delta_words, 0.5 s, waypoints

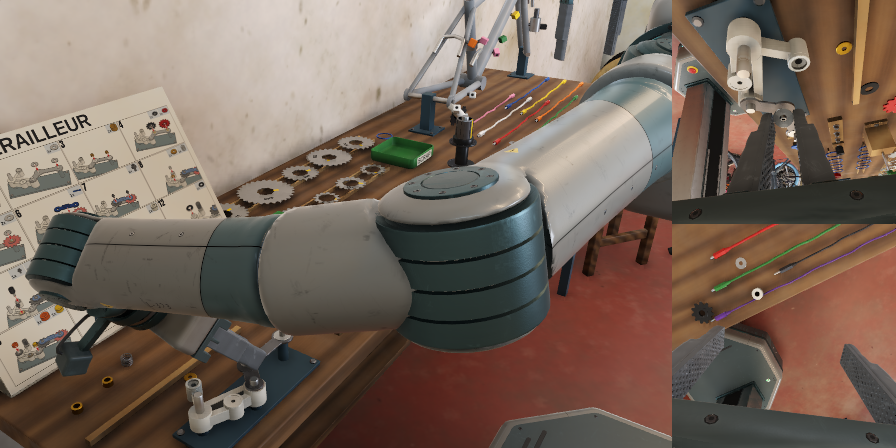R 555 314 1434, 0 100 0, 93 0 37, 128. L -108 482 598, 45 76 47, -73 0 69, 21. Base. Camera 1323, 0 46 89, 100 0 0

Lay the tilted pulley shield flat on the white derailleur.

R right 0 L right 2 up 11 away 1 tipnear 6 tipleft 6 close 3
